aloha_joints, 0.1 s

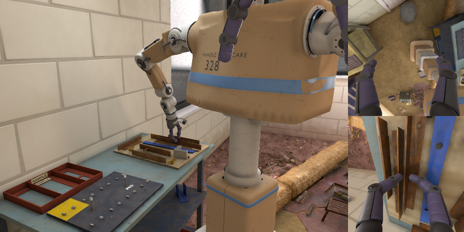R joints -7 80 -117 84 13 -10 77, -207 -600 896, -33 -10 -94, 90 28 -34, 14, tips 0 -16 146, 0 15 147. L joints 145 16 -147 69 -84 60 -151, 425 329 1387, 0 0 -100, 0 -100 0, 126, tips 0 75 146, 0 -74 147. Torso joints 713. Base. Camera 703 485 1391, -61 -75 -25, -77 64 -1
[2.527, 0.273, -2.559, 1.205, -1.457, 1.040, -2.633, 1.00, 0.000, 0.075, 0.146, 0.000, -0.074, 0.147, -0.116, 1.394, -2.035, 1.467, 0.235, -0.173, 1.346, 0.11, 0.000, -0.016, 0.146, 0.000, 0.015, 0.147, 0.713, 0.000, 0.000, 0.000]

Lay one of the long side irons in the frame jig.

[2.527, 0.273, -2.559, 1.205, -1.457, 1.040, -2.633, 1.00, 0.000, 0.075, 0.146, 0.000, -0.074, 0.147, -0.113, 1.363, -2.028, 1.436, 0.222, -0.178, 1.339, 0.11, 0.000, -0.016, 0.146, 0.000, 0.016, 0.147, 0.713, 0.000, 0.000, 0.000]
